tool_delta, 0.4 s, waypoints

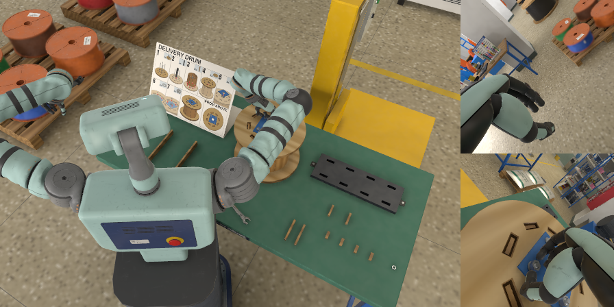R 125 1094 936, 0 100 0, 91 0 -41, 11, tips 14 22 90, 15 56 91, 5 37 62. L -612 941 845, 0 100 0, 93 0 -38, 27, tips 13 -20 104, 18 -59 105, 3 -59 105. Base. Camera 1289, -1 82 57, 100 1 0

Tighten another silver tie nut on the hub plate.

R502501499500500395501t500500500i500500500m500500499 L500500500500500500501t500500500m500501500 B500500500
